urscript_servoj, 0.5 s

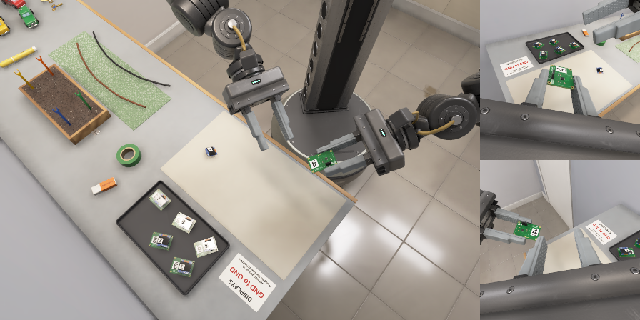R joints 80 80 -105 124 -3 -24 -99, 555 -367 1061, 83 33 -44, 40 -92 6, 42. L joints 64 -8 -71 58 -34 1 -134, 588 -267 1021, 15 -90 -40, -99 -12 -10, 34. Torso joints 807. Camera 845 -427 1556, -45 -1 -89, 5 100 -4
servoj([1.3942, 1.3893, -1.8290, 2.1599, -0.0448, -0.4248, -1.7323]) # right
rq_move(158) # right
servoj([1.1137, -0.1349, -1.2396, 1.0142, -0.5875, 0.0136, -2.3329]) # left
rq_move(176) # left
set_torso([0.807])

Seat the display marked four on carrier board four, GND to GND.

servoj([1.3886, 1.3305, -1.9186, 2.3086, 0.0611, -0.9708, -1.5860]) # right
servoj([1.1148, -0.1345, -1.2387, 1.0158, -0.5885, 0.0125, -2.3315]) # left
rq_move(255) # left
set_torso([0.806])
